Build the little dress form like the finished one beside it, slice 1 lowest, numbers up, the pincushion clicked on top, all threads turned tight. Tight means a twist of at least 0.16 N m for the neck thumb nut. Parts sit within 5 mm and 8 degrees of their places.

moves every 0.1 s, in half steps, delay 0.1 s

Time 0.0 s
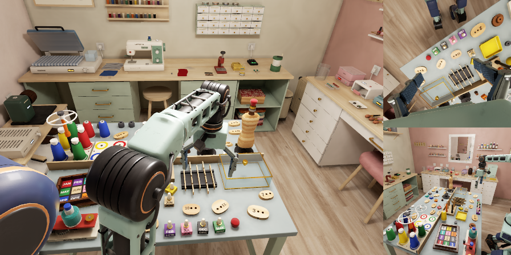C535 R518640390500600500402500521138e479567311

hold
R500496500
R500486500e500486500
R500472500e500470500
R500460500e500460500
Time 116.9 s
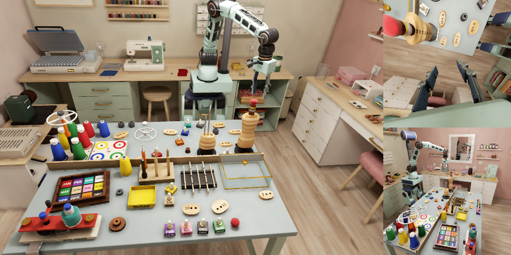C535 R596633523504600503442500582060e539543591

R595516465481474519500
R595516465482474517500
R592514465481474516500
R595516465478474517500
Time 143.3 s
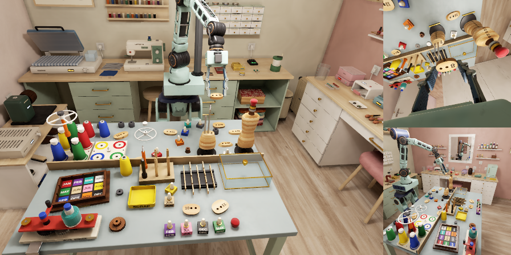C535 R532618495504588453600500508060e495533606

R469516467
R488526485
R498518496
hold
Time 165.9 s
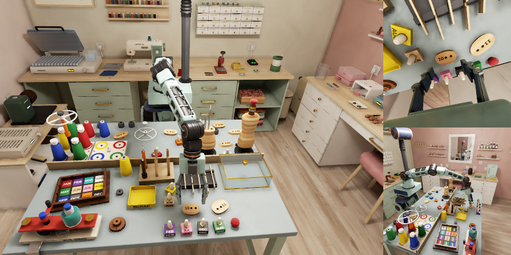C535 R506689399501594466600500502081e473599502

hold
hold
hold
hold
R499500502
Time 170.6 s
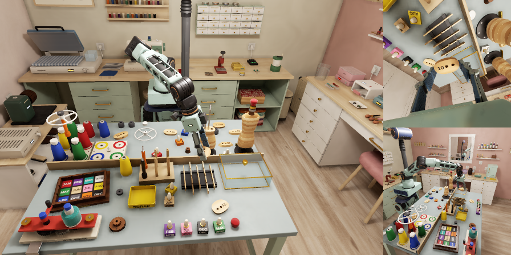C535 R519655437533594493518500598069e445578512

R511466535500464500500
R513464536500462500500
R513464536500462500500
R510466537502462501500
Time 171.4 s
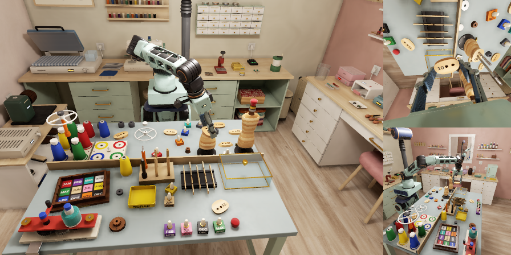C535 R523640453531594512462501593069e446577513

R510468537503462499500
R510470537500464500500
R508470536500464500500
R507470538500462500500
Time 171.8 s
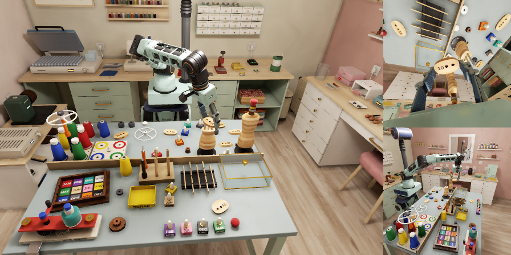C535 R525633461527594521437500578069e449576513

R506474536500462500500
R506476536502462501500
R506476536502464501500
R505478538500462500500
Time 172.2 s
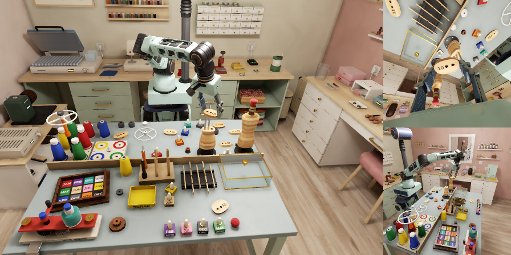C535 R527627469519594528418500557069e453574513

R503480537500462500500
R502480539502462501500e513500498
R502484539502462501500e509502496
R502486539500462500500e509496501
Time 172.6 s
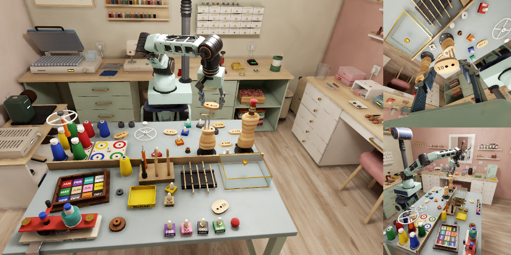C535 R527623477510594532405500531069e456573513

R502486539501462498500e513482510
R500486538502464501500e514476516
R498490534502468501500e512480515
R499494525500476500500e507486511
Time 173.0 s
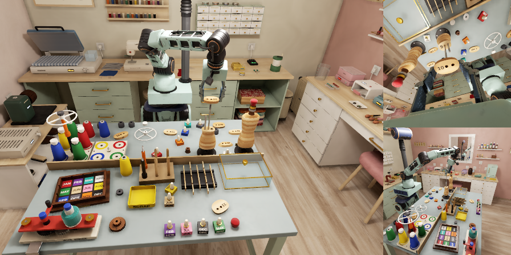C535 R527620486501594534400500503069e458570515

R500496512500488500500e504492505
hold
hold
hold
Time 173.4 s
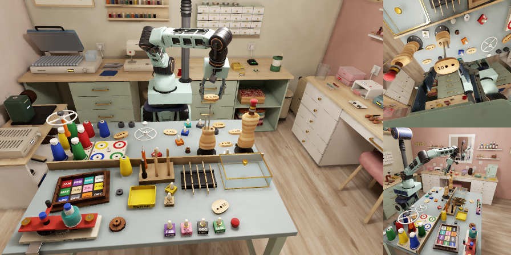C535 R527619488498594534400500495069e459568517

R501514503500498500500
R500526504500496500500
R501520503500496500500
hold
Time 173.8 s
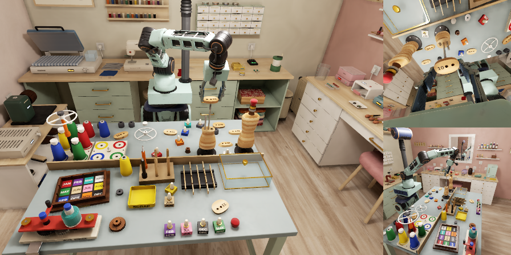C535 R527623489497594534400500493069e459569516

hold
R499500502
hold
R500502500
R500506500
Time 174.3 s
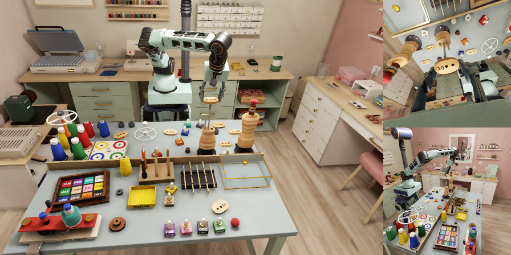C535 R527623489497594534400500492069e458569516

R498512499498500499500
R498516499
R501516498
R501520498
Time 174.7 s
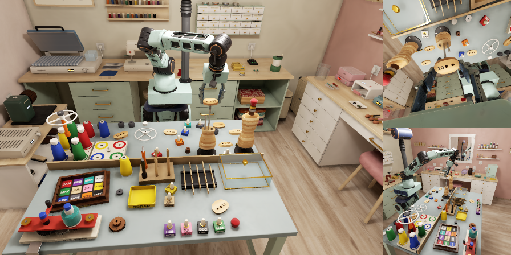C535 R527625489498594533400500492069e457569516

R500524500
R498524499
R498522499
R500518500
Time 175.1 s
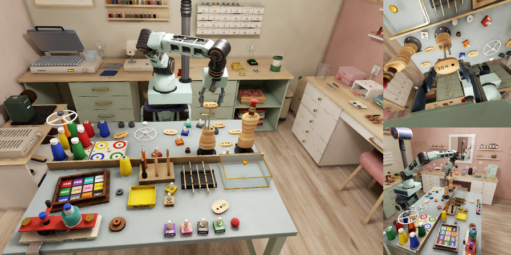C535 R527630489498594533400500492069e456570515

R500512500
R500506500
hold
R502504501
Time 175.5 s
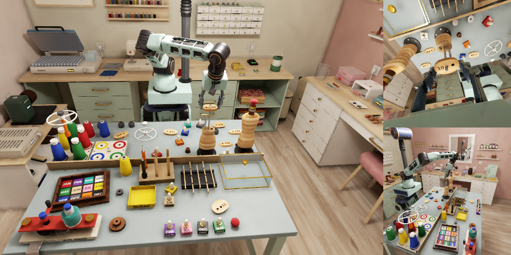C535 R527633489498594533400500493069e456571515

R502504504
hold
R502504504
R501502503
R500502500
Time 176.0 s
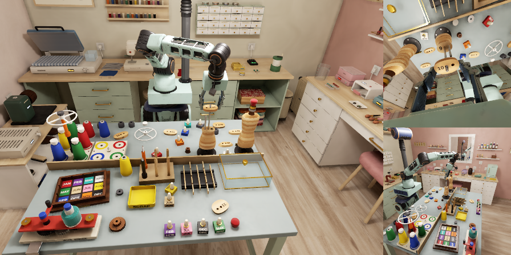C535 R527633489498594533400500493069e456571515

hold
R500502500
hold
hold
R498520499
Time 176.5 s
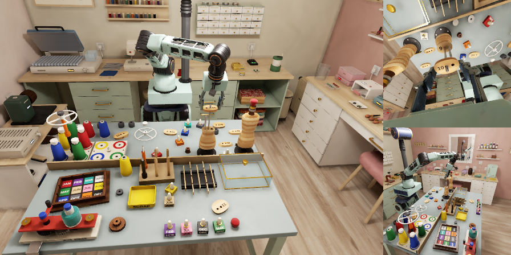C535 R527634489498594533400500492069e456571514

R498540499500502500500
R500540500
R500534500
R500544500e493520489
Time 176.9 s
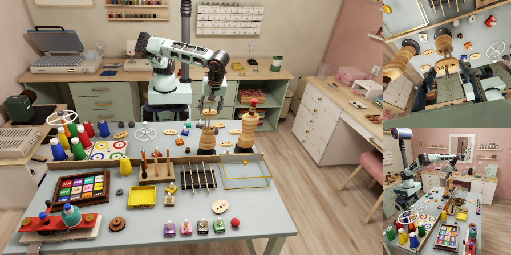C535 R527640489498594534400500493069e455573513

R500562500e492530483
R498576499
R500576500500500500500
R500556500
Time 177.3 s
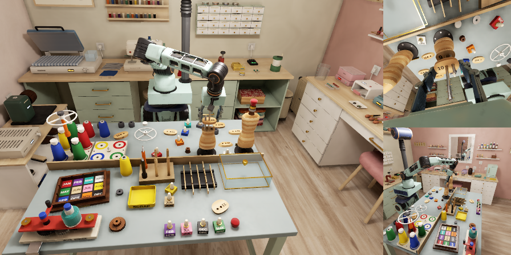C535 R527653489498594534400500493069e453579510

R500530500
R499510502
R500504500
R500502500
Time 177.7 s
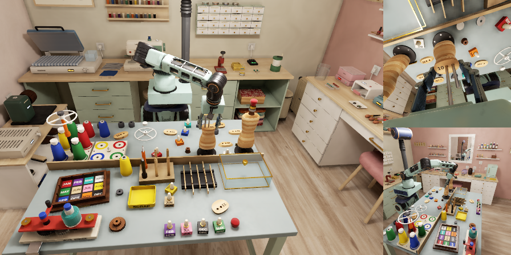C535 R527661489498594533400500493069e453582509

hold
R500502500500500500516
hold
hold
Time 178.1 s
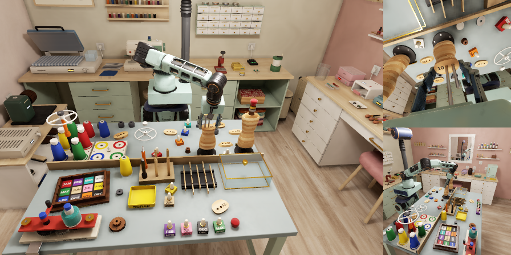C535 R527661489497594534400500493072e453582509

hold
R500494500
R501474491
R502454478500504500500
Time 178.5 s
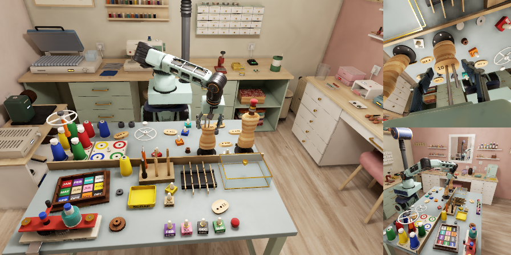C535 R527661489497594534400500493086e453582509

R500458458500514500500
R501476442502526501500
R500496436503534499500
R501512437503538499500
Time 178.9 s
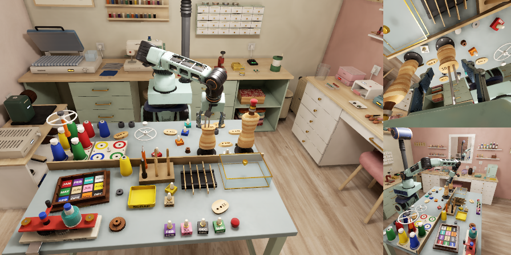C535 R527653479502594534400500507086e456581509

R499518441500538500500e505530484
R502520440500538500500e506528487
R499520441501538498500e506526487
R500518443501536498500
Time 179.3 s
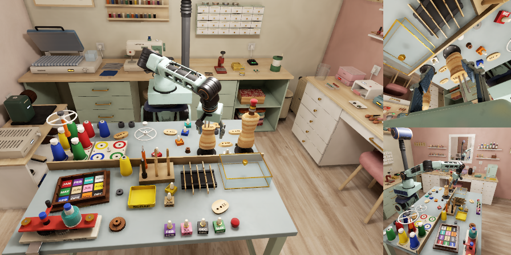C535 R527657465512593534406499535086e458587506

R502520444501536498500
R504518448500536500500
R503518450500536500500
R502518452500538500500
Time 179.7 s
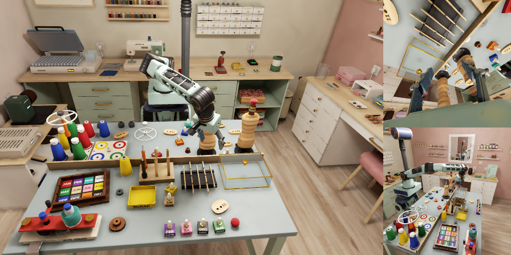C535 R528661453522593530420499560086e460592503

R504520455501538498500
R505520458499538497500
R505520458499536497500
R504518460501536498500
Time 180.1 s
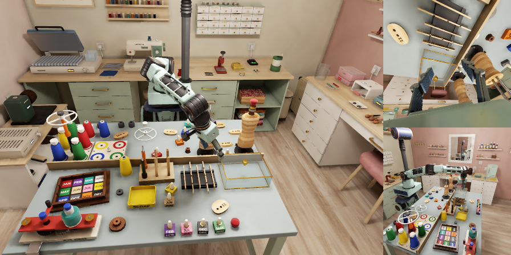C535 R529665444531592523440500580086e461596502

R505520461501536498500
R504520463499538497500
R504518463498538499500
R504518463498536499500
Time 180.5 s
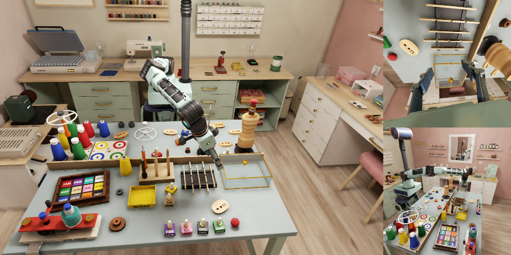C535 R529670435537592514465500594086e461598502

R508518465499538497500
R504518467499538497500e485506498
R504518467499536497500e489506498
R505520465499536497500
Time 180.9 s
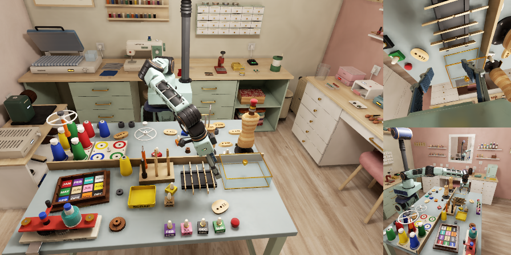C535 R531674427541591503493500600086e459599501

R506520468499536497500
R506520468498538499500
R504520467498538499500
R507518469499536497500
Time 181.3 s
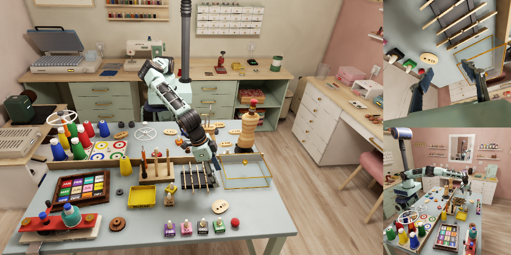C535 R532678420542590491520500598086e459599501

R505518470499538497500
R505518470498538499500
R506520471498536499500
R506520471498536499500
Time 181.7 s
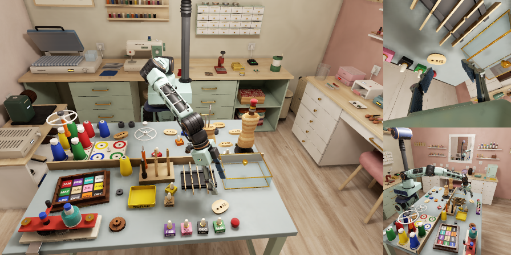C535 R533682414539590479547500588086e461598501

R506520471497538498500
R506518471497538498500
R506518471498536499500
R505518470498534499500
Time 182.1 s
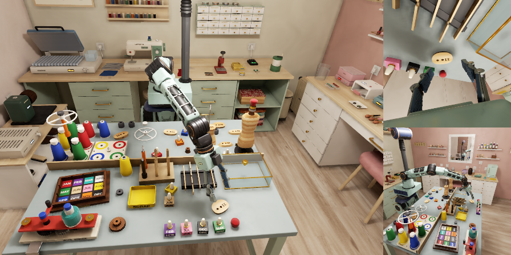C535 R534687407533589468570500572086e467597502

R502514478498528499500
R501508487497518501500
R501502494
R501500498500502500500
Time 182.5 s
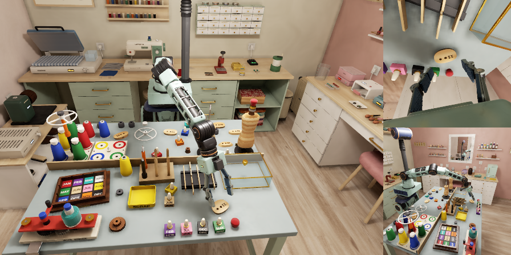C535 R535689403527588461581501558086e474598502

R501500498
hold
hold
hold
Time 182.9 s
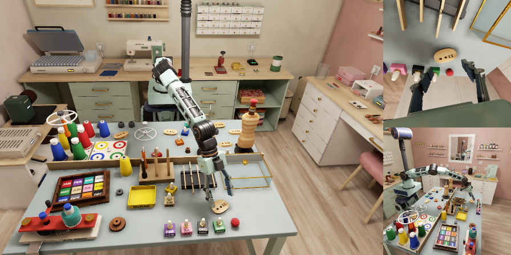C535 R535689403527588461582500558086e475599502

hold
R499520502
R499538502
R500546500
R500542500e498526496
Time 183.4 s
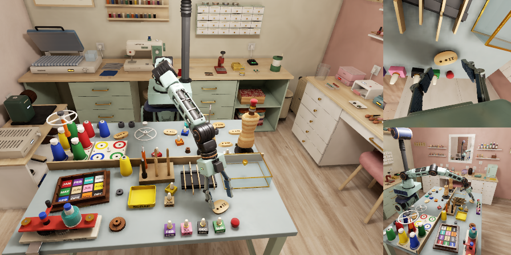C535 R535693403527588462582500558086e475601501

R500532500e498522496
R498520499e501512498
Re500504500
hold
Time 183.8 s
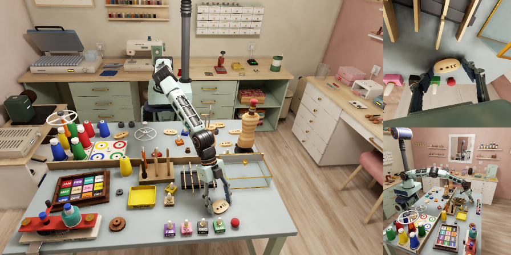C535 R535700403527588461582500558086e475605500

R500500500
hold
R502502501500500500483
hold
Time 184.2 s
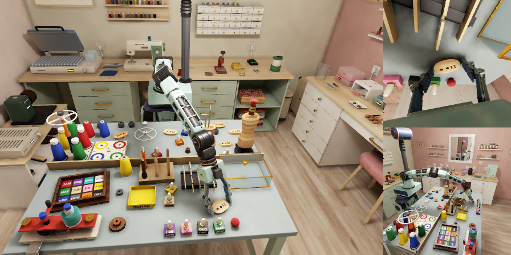C535 R535701403527588461582500558086e475606500

R500500500
hold
hold
hold
R500496500500500500490
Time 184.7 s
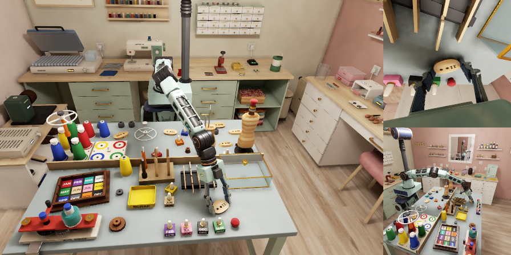C535 R535701403527588461582500558074e475605500

R499474502
R496448507500502500500
R486426527500508500500
R476420546500512500500
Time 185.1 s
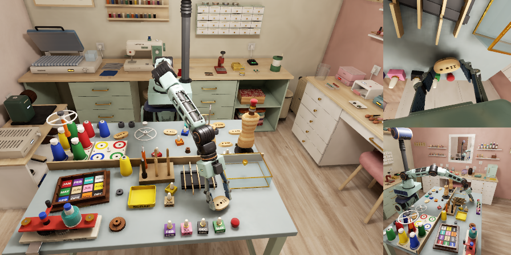C535 R534693404526588461582501557074e474601501

R470416556500514500500
R468418560502516501500
R469420561503518502500
R468420560502518501500e485414559
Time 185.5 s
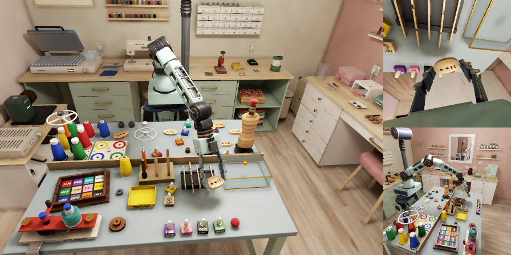C535 R528675417522588457589501547074e470576511

R468422560503516499500e483420562
R466420562503516499500e487424567
R469418561502516501500
R469420561502516501500
